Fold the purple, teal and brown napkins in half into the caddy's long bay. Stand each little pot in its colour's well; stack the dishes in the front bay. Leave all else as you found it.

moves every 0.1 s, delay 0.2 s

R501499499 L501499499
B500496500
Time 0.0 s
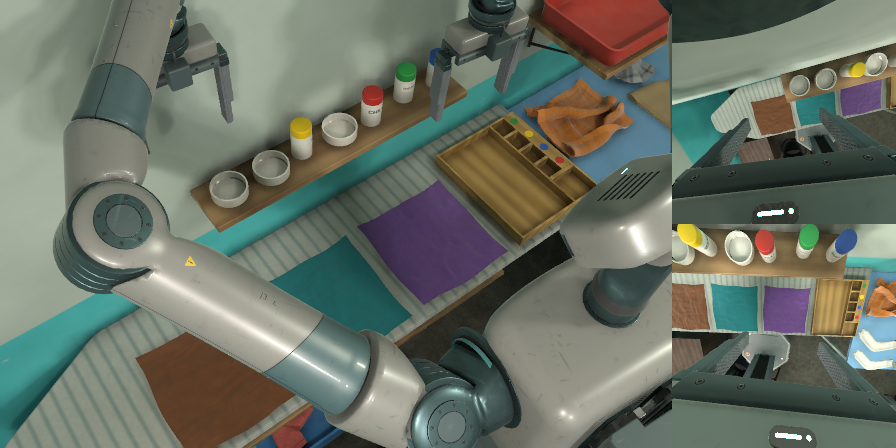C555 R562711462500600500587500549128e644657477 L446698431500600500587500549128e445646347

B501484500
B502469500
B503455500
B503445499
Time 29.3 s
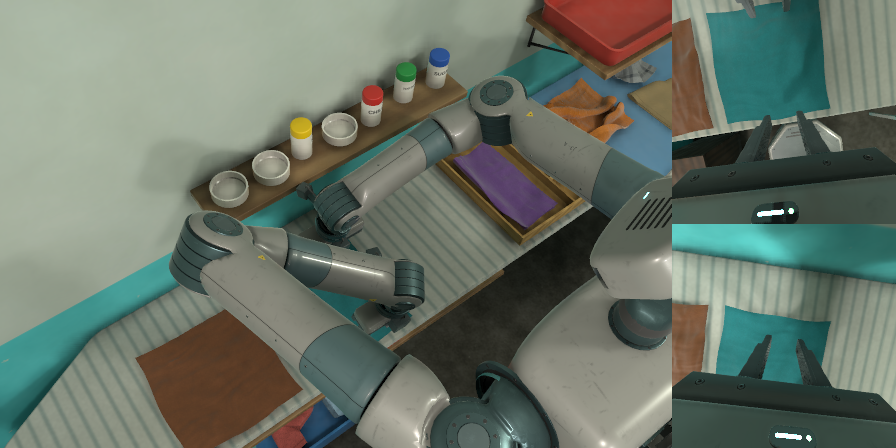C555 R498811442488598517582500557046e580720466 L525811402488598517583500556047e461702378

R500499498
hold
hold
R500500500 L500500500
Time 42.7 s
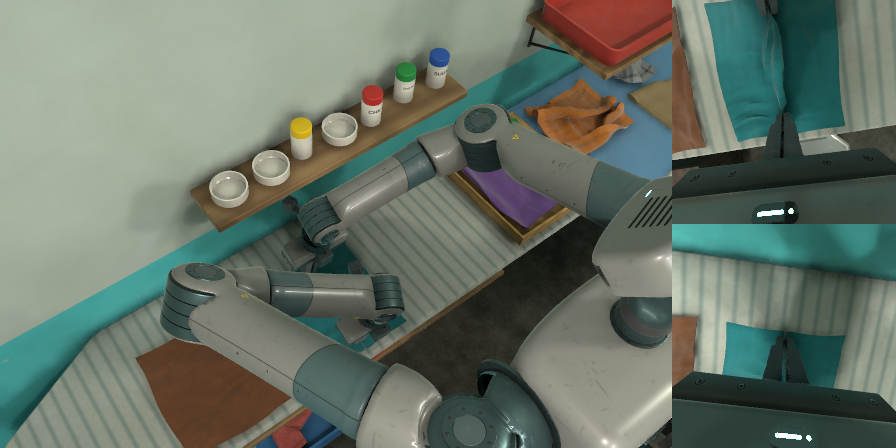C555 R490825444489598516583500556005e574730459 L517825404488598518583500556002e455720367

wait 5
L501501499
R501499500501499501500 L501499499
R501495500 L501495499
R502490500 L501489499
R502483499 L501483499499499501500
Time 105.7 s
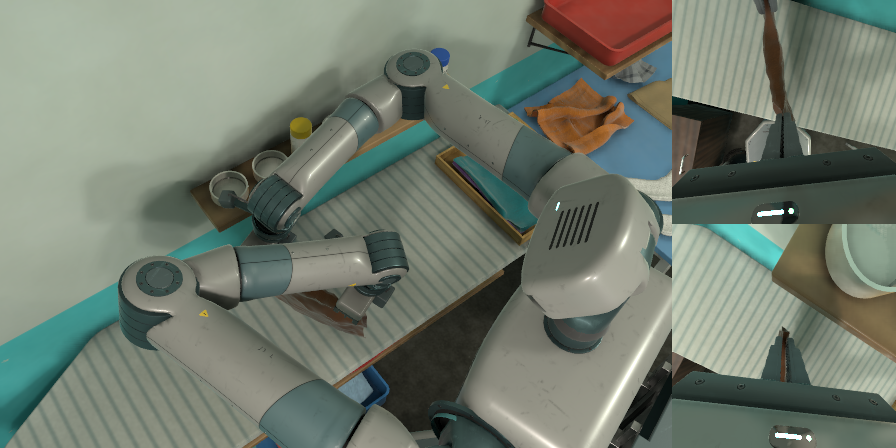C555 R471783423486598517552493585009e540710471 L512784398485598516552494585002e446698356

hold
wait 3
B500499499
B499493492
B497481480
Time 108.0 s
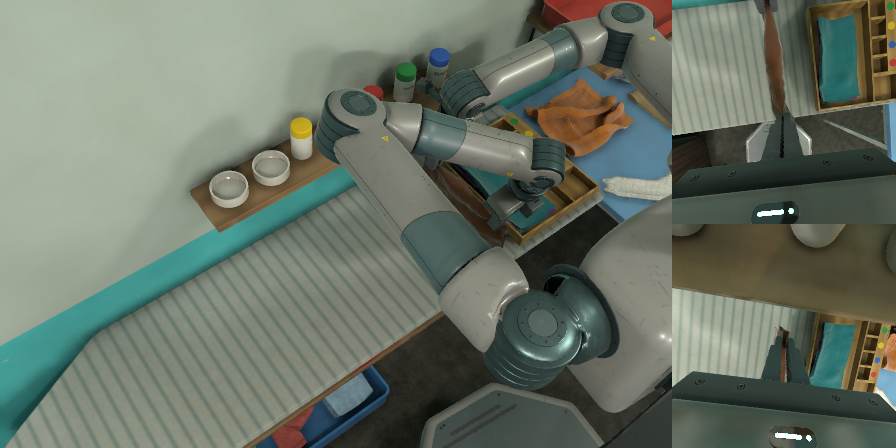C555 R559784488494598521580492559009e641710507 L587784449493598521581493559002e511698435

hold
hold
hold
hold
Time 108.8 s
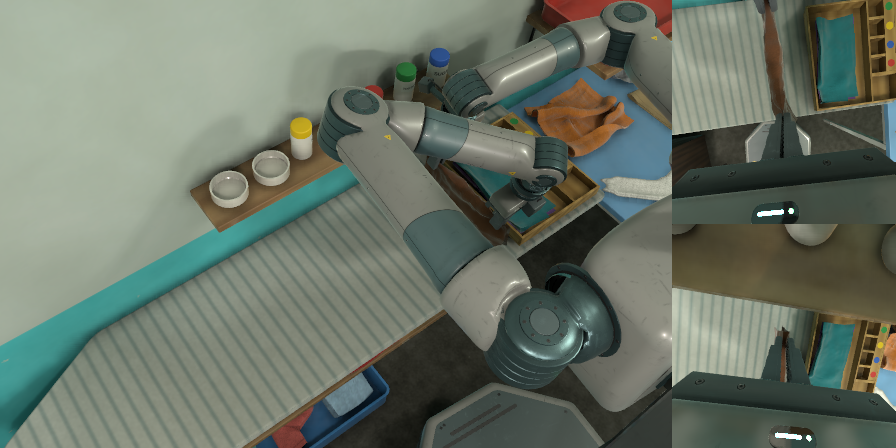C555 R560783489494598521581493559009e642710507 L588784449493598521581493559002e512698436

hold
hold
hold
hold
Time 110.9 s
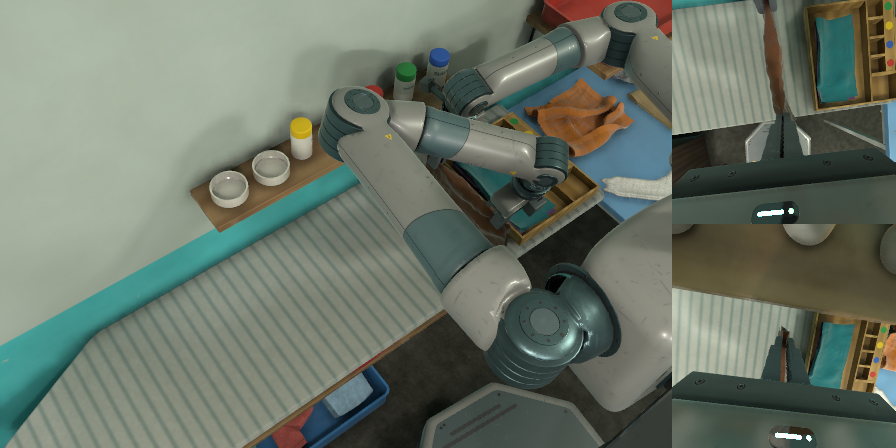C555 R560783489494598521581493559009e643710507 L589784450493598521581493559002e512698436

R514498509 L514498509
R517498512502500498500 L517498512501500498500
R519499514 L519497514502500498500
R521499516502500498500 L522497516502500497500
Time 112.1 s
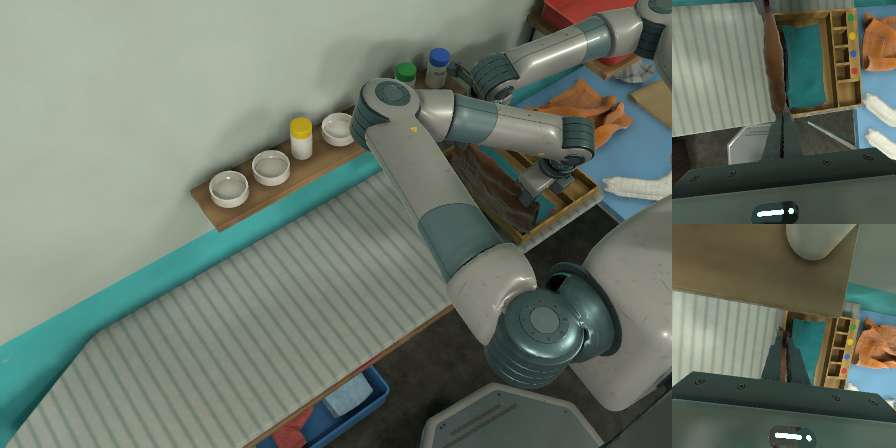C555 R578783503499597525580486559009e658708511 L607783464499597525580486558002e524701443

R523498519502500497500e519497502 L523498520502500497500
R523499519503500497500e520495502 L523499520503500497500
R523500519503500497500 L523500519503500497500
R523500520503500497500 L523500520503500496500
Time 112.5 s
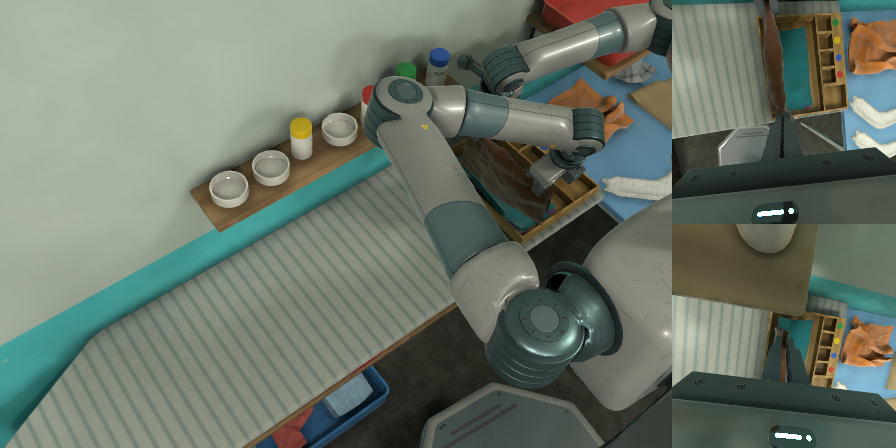C555 R586783510502596527579482558009e665706511 L614783471502596527579483558002e530702445

R523500520503500496500 L523500520503500496500
R523501521503500496500 L523501521503500496500
R523501521503500496500 L523501521503500496500
R522502521503500497500 L521502521503500496500
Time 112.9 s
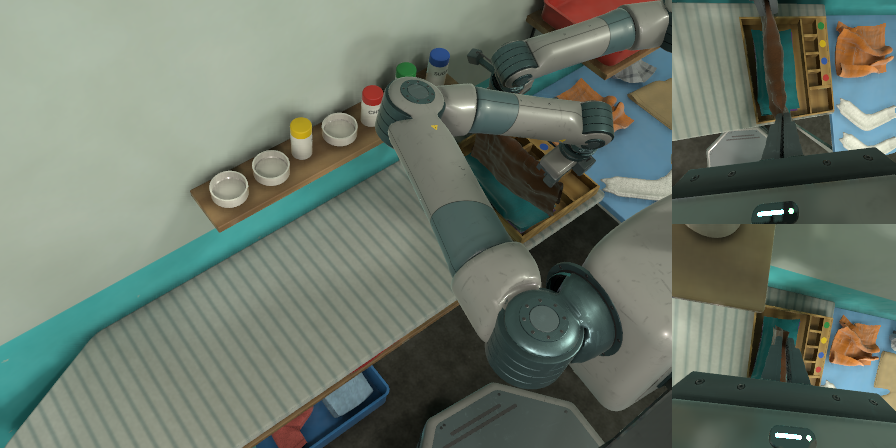C555 R593783516505595530579478558009e671705512 L622783477505595529579478558002e535704447

R520503521503500497500 L520503521503500497500
R517505521502500497500 L517504520503500497500
R514506520502500497500 L514506520503500497500
R511507518 L510507518
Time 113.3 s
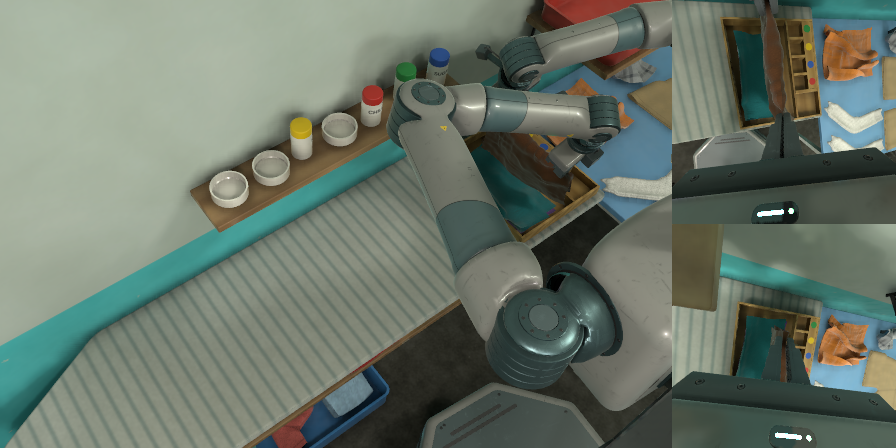C555 R600784524509594533578473557009e677705512 L629784485509594532578474557002e540706448

R508507516502500498500 L508508517502500498500
R506507514 L505507514502500498500
R504506511 L504506511
R502505507501500499500 L502505507
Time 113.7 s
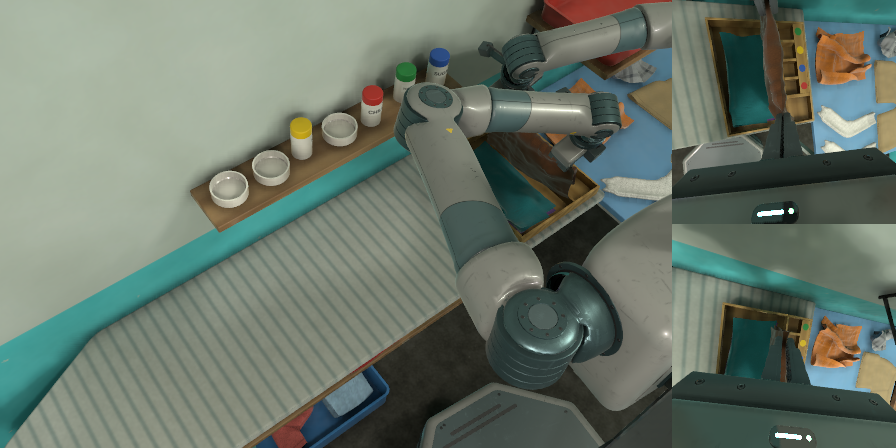C555 R604787530511593534577470557009e679706511 L632787491511594534577471557002e543709449

R501503504 L501503504
R500501502
hold
hold
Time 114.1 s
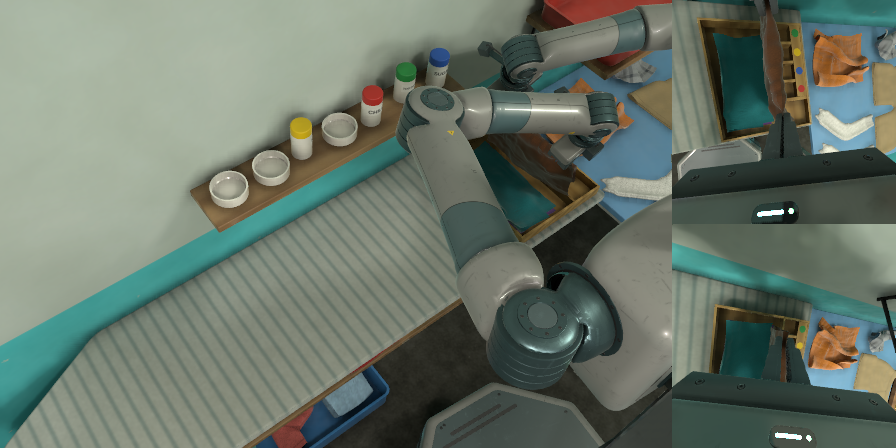C555 R605789533512593535577469556009e679707511 L633789494512593534577469556002e544711449

L500499499
hold
hold
hold
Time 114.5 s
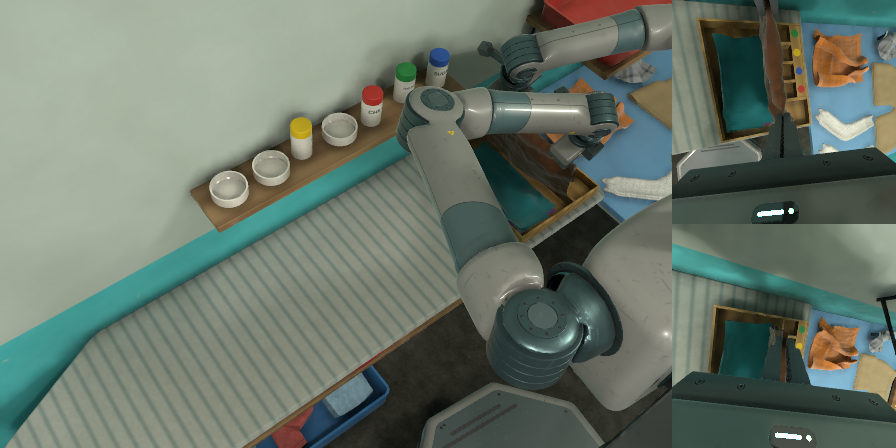C555 R605789533512593535577469556009e679707511 L633789494512593535577469556002e544711449

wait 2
R501500499 L500500499501500499500
R502501500501500499500 L502502500
R503504501502500498500e496501500 L503505501502500498500
R504507501503500497500e491502500 L504507502503500497500
R503510501503500497500 L504510501
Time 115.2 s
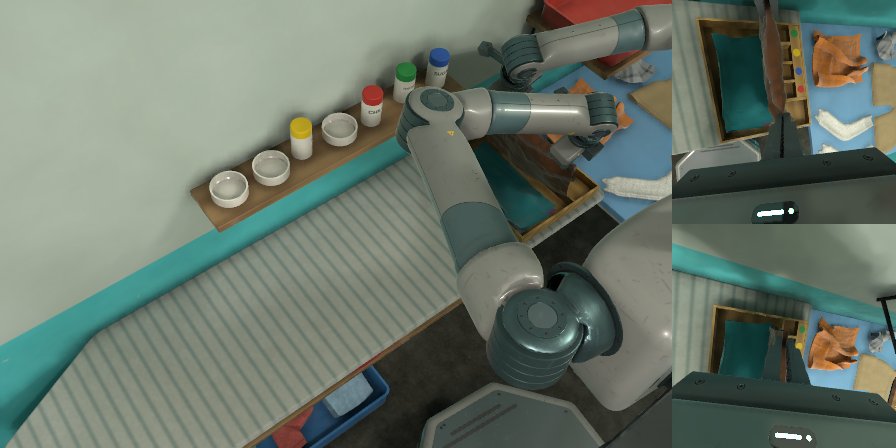C555 R605789533512593535576469556009e679708511 L634789494513593535576468556002e544712449

R502513500502501497500 L502513500502500497500
R500514499 L500515499
R498514497 L498515498
R495513495 L495513495
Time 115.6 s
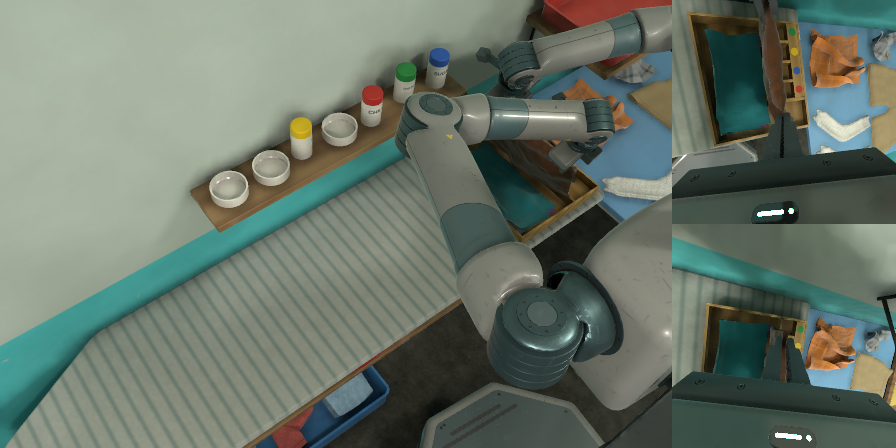C555 R606793534516591537576465555009e677709511 L635793495515592537575465555002e544715449

R493511493 L493511493501500499500
R490508492501499499500 L490508491
R488506490502500498500 L488506490502500498500
R487505489 L487506489
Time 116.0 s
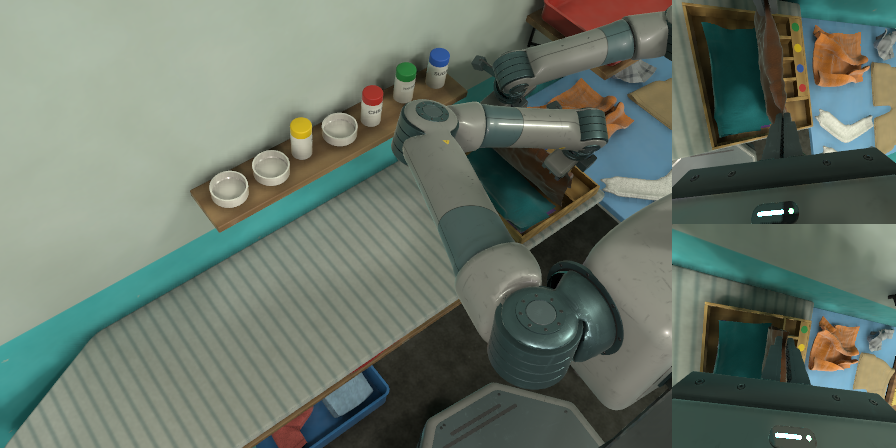C555 R605797533516591537576464555009e675711511 L634797494516591538575464555002e543718448

R487506489502500498500 L487506489502500498500
R488507490 L488507489501501498500
R489508490501500498500 L488508490
R489508491e480506498 L489508491501500499500
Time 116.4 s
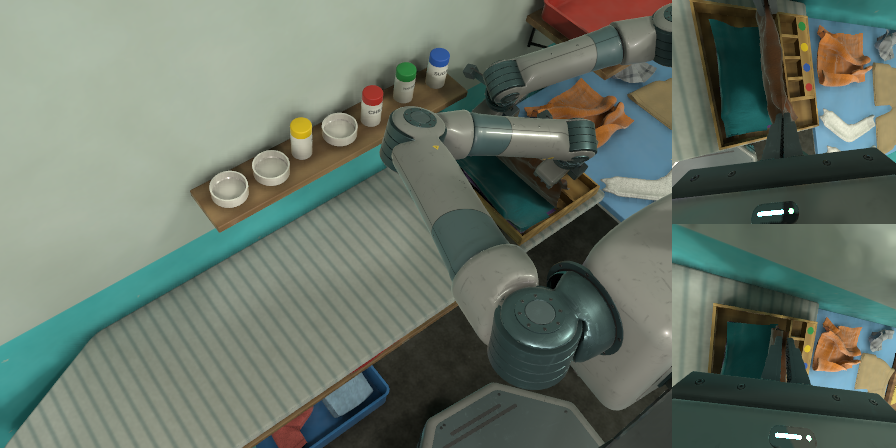C555 R601799530518590539575462554009e670713511 L630799491518590539574461555002e537720446

R489508491501500499500e481506498 L489509491501500499500
R489509491501500499500e483506498 L489509491
R489509491 L489510491501500499500
R489509491501500499500 L490510491501500499500
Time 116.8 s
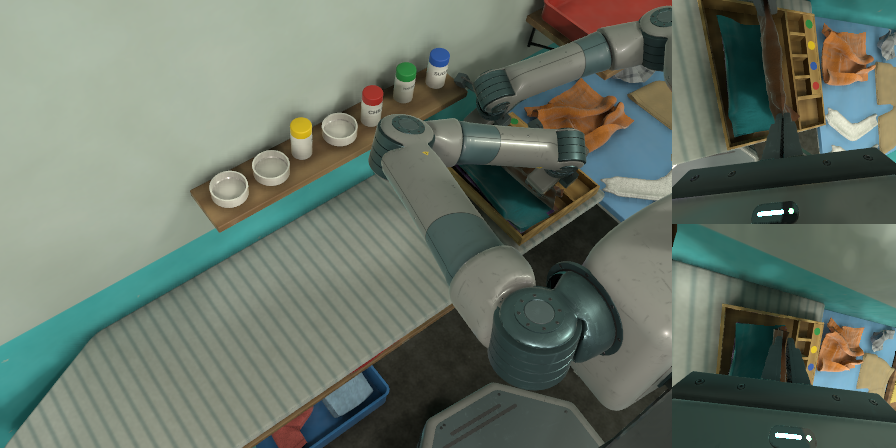C555 R598802528520590540574460554009e664715511 L626802489519590540574460554002e533723444

R490510491501500499500 L490510491501500498500
R490510491502500499500 L490510491
R490510491502500498500 L490510491501500498500
R490510491 L490510491
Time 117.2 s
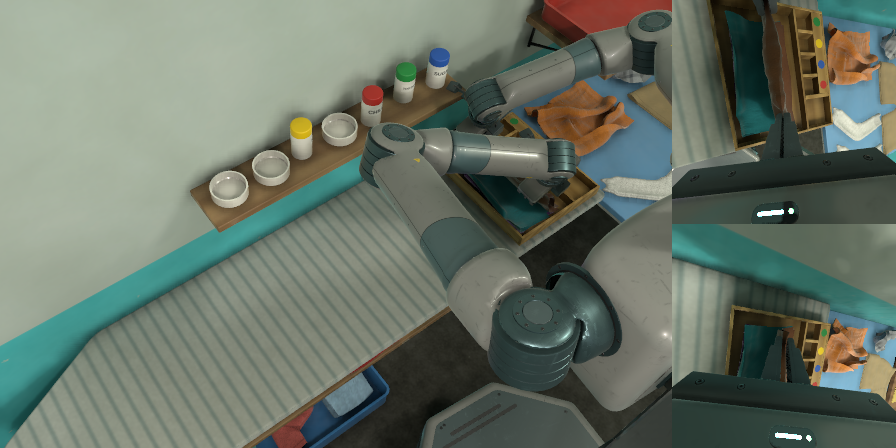C555 R594806525521589540574459553009e660717510 L623806486521589541574458553002e529726442

R490510491501500498500 L490510491502500498500
R491510492501500498500 L490510492
R490510492502499498500 L490511492502500498500
R490510492502500498500 L491510492502500498500
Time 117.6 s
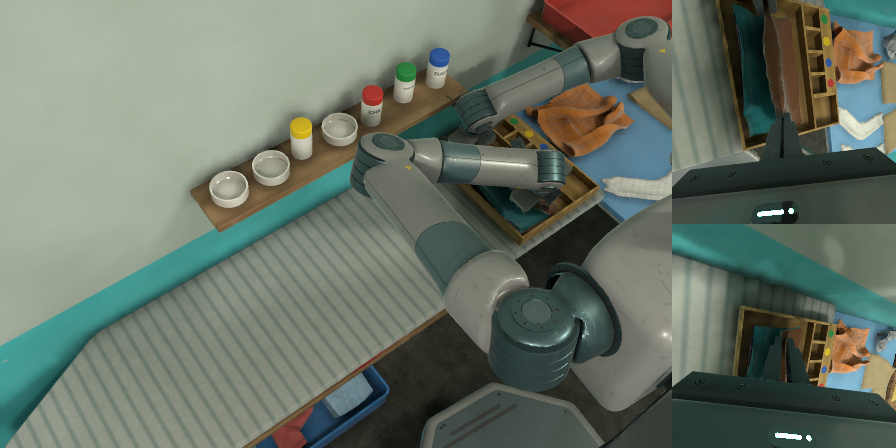C555 R591809523522588542573456553009e655720509 L620809484522588542573456553002e525729439

R491510492502500498500 L490511492502500498500
R491510492502500498500 L491511492502500497500
R491510492502500498500 L491511492
R492510492502500498500 L492510493501500498500
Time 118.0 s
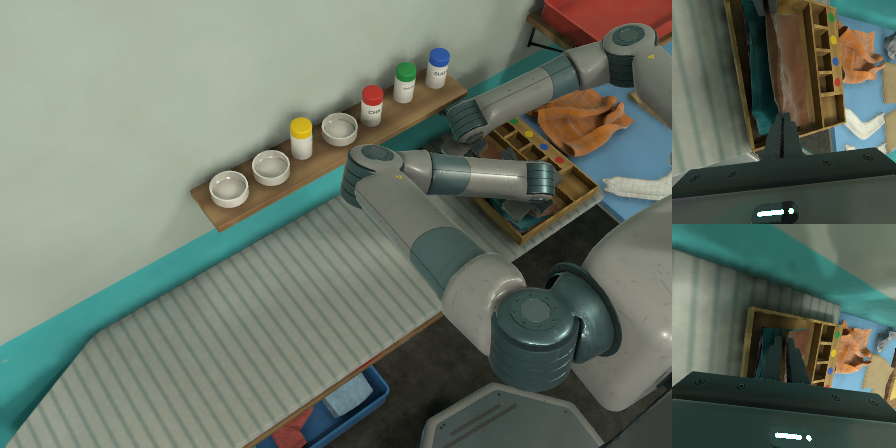C555 R588813521524587543572454552009e649723507 L617813482524587544572454552002e520733436

R493509493502500498500 L493509493501500498500
R495506495 L494507495e492505493
R496504497501500499500 L496504496501500499500e494503495
L498502498501500499500e497501497
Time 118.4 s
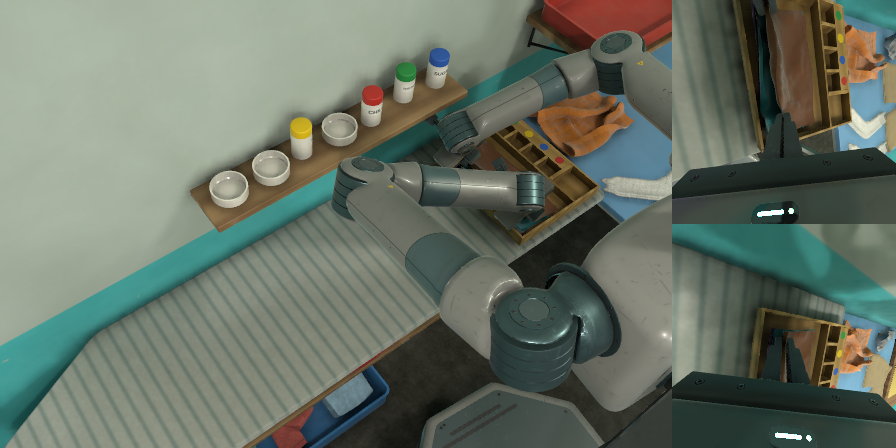C555 R585817518526585545571451551009e644726505 L614817480526585545571451551002e517737432

hold
L500500499
hold
hold
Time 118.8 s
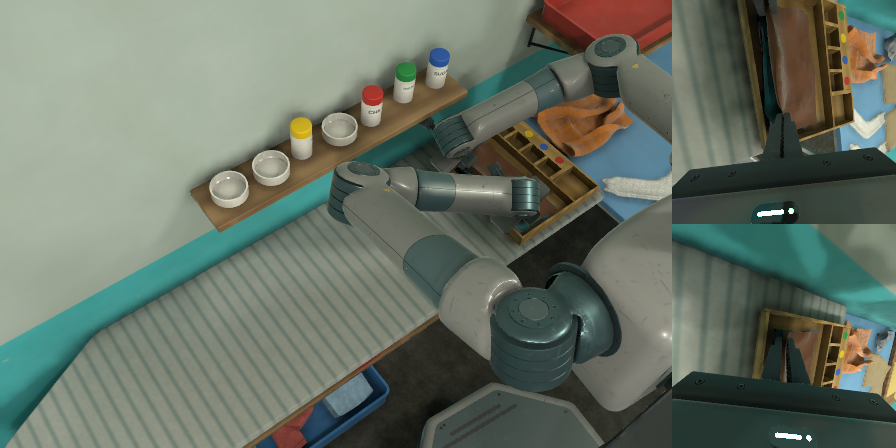C555 R584818518527585546570450551009e642727504 L613818479527585546570450551002e515738431

R500499498501500498500 L500499498501500499500
R499499498502500496500 L500498498503500497500
R499499498504499494500 L499498497505500494500
R499498498506499492500e475502491 L499498497506500492500
R499498497506499492500 L499498497506500492500
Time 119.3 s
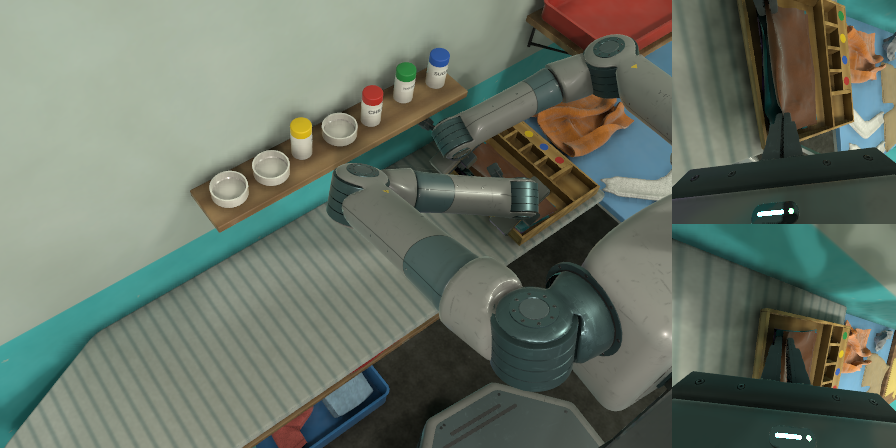C555 R584818518528584546569449551009e641727504 L613818479528584546569449551002e514739430

R499498498506500493517 L499498498505500493518
R500497499 L500497499
R502497500 L502497500
R503496501 L503497500
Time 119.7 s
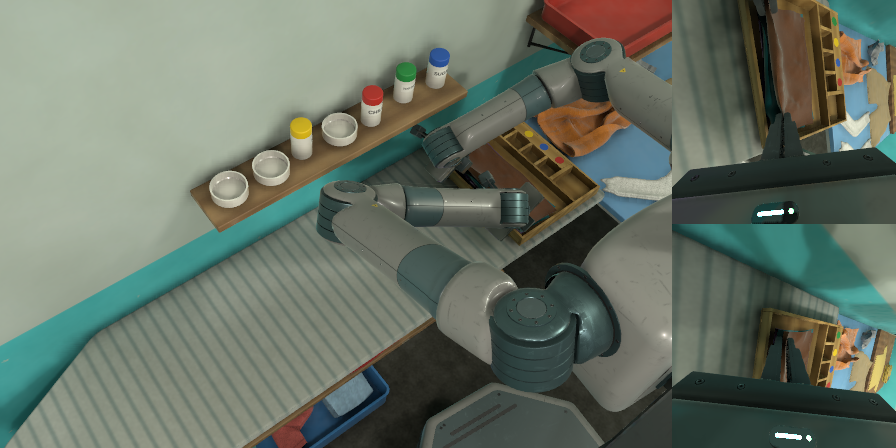C555 R584818517535578552564439547026e634728501 L612818478536578552564439547020e509745424

R503496501 L503497501
hold
L501498500
R500497498 L500497498
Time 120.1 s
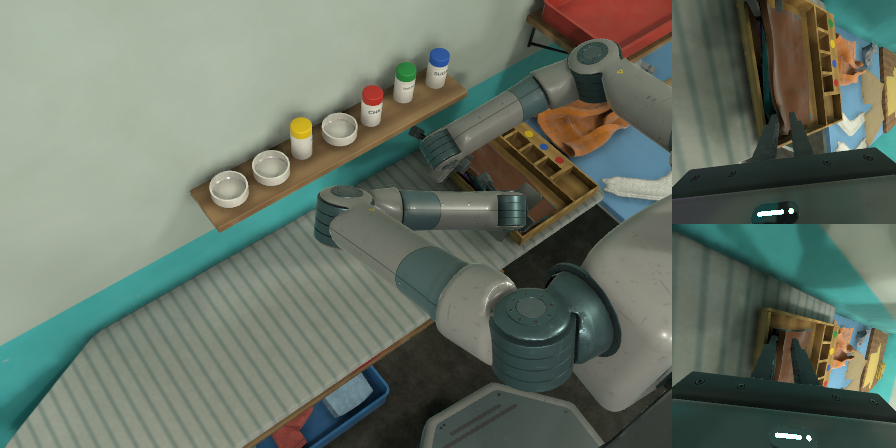C555 R584817518536577553563438547026e634728501 L613817479536577552564438546020e509745424

R499495496 L500494496
R496490492499500501500 L499490493500500501500
R494486488 L498485490499500502500
R492481484498500502500 L495480486498500502500
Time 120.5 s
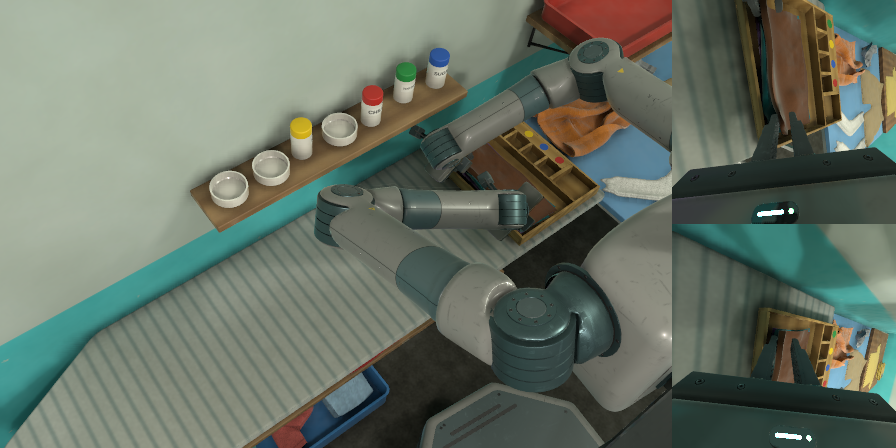C555 R584816518536577553563438547026e634727501 L613816479536577552564438546020e509744424

R492477482498500503500 L492476482498500503500
R494474484497500504500 L486477480497500504500e488474502
R497474487497500505503 L480480478496500505503e486471501
R501474491496501506500 L471483476495500507500
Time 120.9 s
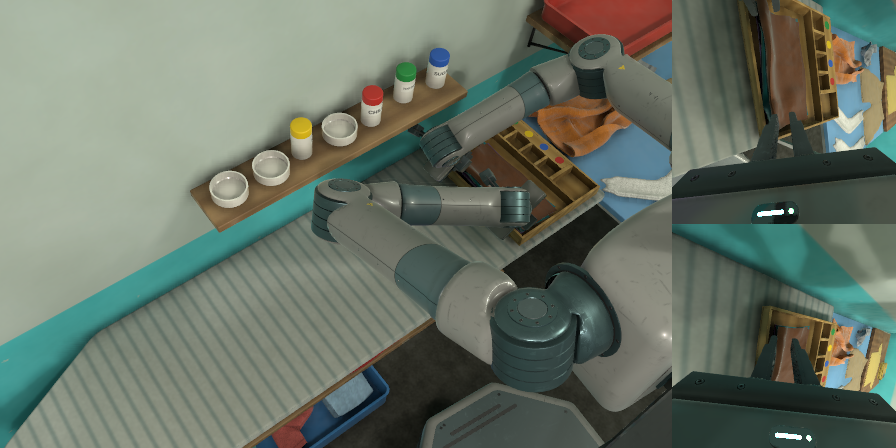C555 R582811513535579551565440548026e633725502 L612811475535579551565440547020e507740424

R503475493495501507500e518483510 L464486472493500508500
R504477495494501508500 L458488469492501509500
R504478496494501509500 L454490467491501509500
R504479497494501509500 L452491466491501509500
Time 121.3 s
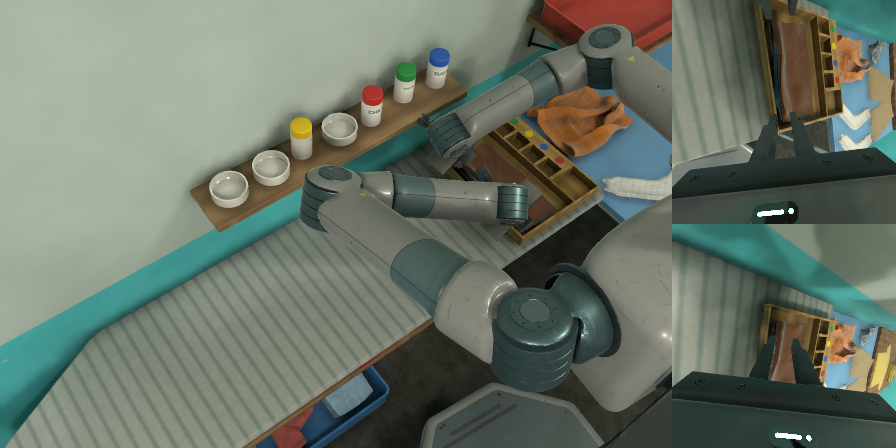C555 R581803510530583548568447550029e637720504 L604805468530583547568447550023e502731424

R504479498495502509504 L452493466491501509503e473465481
R506478498495502508500 L452494467492501508500e473466478
R506476498496502507507 L452495468492501507500
R509475499496501506500 L452496471493500506500
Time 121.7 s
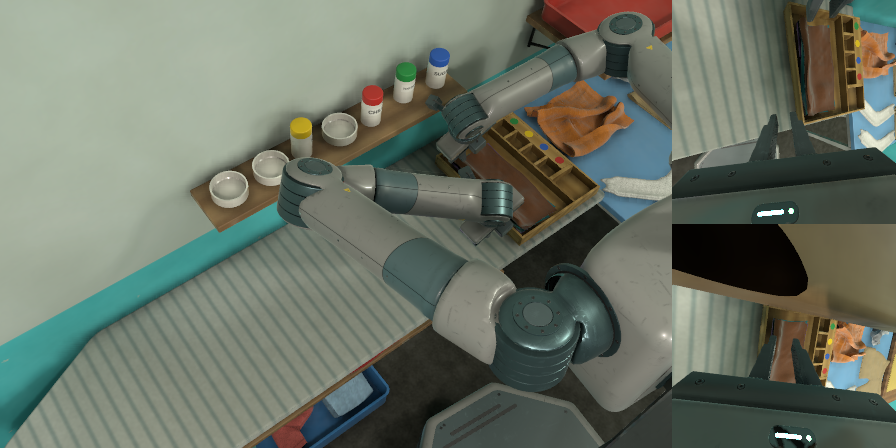C555 R583797509522588542574457552029e646716507 L588802458522589539574459554026e493721419

R511473500496501506509 L452496473493500506504
R513471501497501506500 L451497476494501506500
R515470502497501505503 L450497478494501505500e474474463
R517470503497501505500 L449497480494501505500e474474461
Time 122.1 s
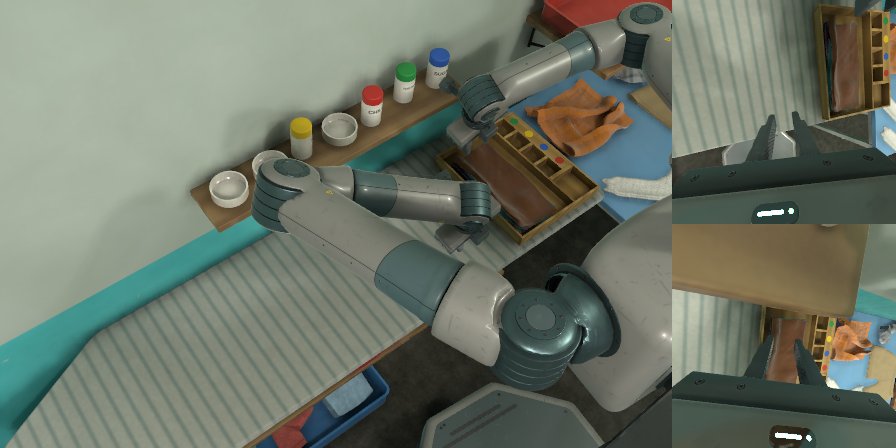C555 R585789509515591538578465553038e654712510 L573801448515594532577468556030e484712410

R518469504497501504500e520490502 L448497481494501504503e476474460
R519469505497501504500e531483503 L448498482494501504500e478476458
R520468506497501504505e531483503 L448497482495501504500e479477457
R521468506498502505500e534479501 L448497482495501504500e482479458
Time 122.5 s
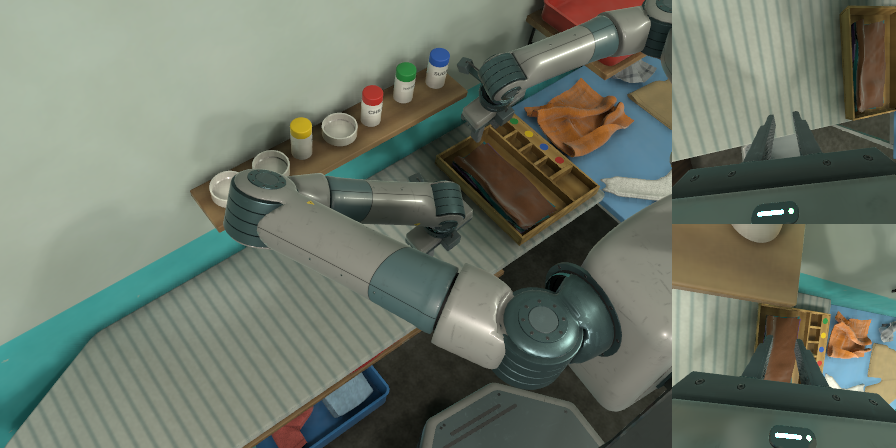C555 R590780510510593535580472553041e663707511 L556800442511596526579476557033e475704398

R521468506498502505500e531483500 L448497481495500504503e484483457
R521469506498501504500 L449498480495500504500e484490454
R520468506498501504505 L450498480496500503500e485499450
R519469506498501504500 L451498477496501503500e486501448
